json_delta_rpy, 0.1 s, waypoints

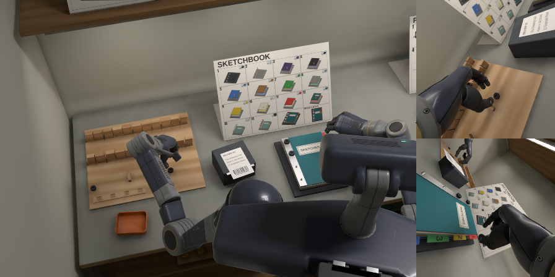R 659 27 97, 38 41 -83, 4 89 45, 9, tips 15 30 124, 15 64 126, 6 44 74, -10 40 66, -21 39 60. L 452 558 70, 0 0 -100, -98 18 0, 29, tips 15 -25 124, 24 -69 126, 6 -69 126, -10 -41 67, -21 -39 60. Base. Camera -494 141 1422, 61 18 -77, 23 -97 -4

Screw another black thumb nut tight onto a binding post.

{"right": {"position": {"x": -0.3, "y": -0.7, "z": 0.3}, "thumb": {"thumb_x": 0.0, "thumb_y": 0.4, "thumb_z": 0.1}, "index": {"index_x": 0.3, "index_y": 0.1, "index_z": 0.2}, "middle": {"middle_x": 0.0, "middle_y": -0.1, "middle_z": -0.9}, "ring": {"ring_x": 0.0, "ring_y": 0.1, "ring_z": -1.3}, "little": {"little_x": 0.2, "little_y": 0.0, "little_z": 0.1}}, "left": {"position": {"x": 0.3, "y": -0.4, "z": 0.1}, "rotation": {"roll": 0.1, "pitch": 0.0, "yaw": -0.1}, "thumb": {"thumb_x": 0.2, "thumb_y": 0.0, "thumb_z": 0.0}, "little": {"little_x": 0.2, "little_y": 0.0, "little_z": 0.1}}, "base": {"forward": 0.3, "left": -0.4, "turn_left": 0.0}}
